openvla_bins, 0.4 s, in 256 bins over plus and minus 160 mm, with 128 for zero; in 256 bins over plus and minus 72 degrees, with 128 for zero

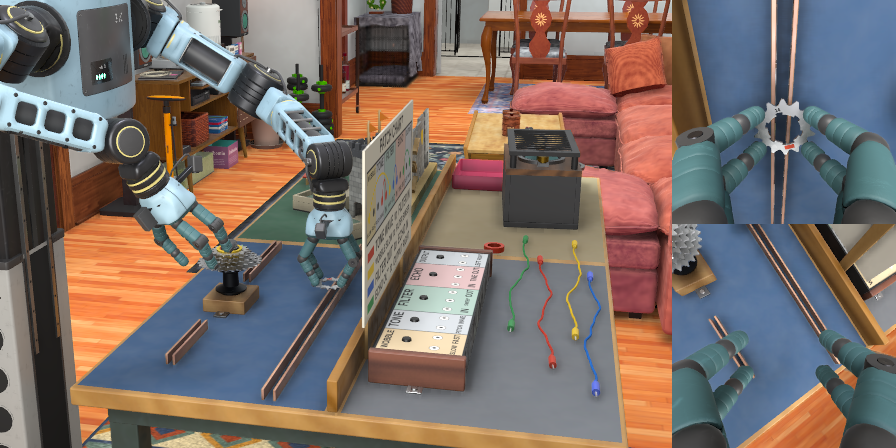R -206 43 1499, 48 74 48, 68 3 -73, 61, tips 19 -39 131, 19 39 131, -19 39 131, -19 -38 131. L -11 97 1788, 1 96 29, -98 -5 19, 32, tips 19 24 130, 19 -24 131, -19 -24 131, -19 25 131. Base. Camera 1482, -1 -96 -29

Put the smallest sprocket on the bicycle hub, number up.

128 128 128 128 128 128 139 128 128 128 128 128 128 128 128 128 128 128 128 103 96 117 128 101 120 39 128 126 127 128 130 127 128 130 127 128 126 127 128 128 128
